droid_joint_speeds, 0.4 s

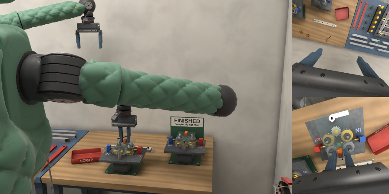R joints 65 59 -84 121 71 -83 63, 629 -264 128, 0 0 -100, 1 100 0, 23. L joints 102 18 -85 73 -82 101 -124, 900 -17 540, 0 0 -100, 0 100 0, 110. Torso joints 838. Base. Camera -766 -657 718, 95 19 -26, 19 -98 -3

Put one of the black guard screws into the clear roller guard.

[0.04, 0.01, 0.03, 0.01, 0.06, -0.05, -0.04, 0.79, 0.00, 0.00, 0.00, 0.00, 0.00, 0.00, 0.00, 0.00, 0.000, 0.000, 0.000, 0.000]
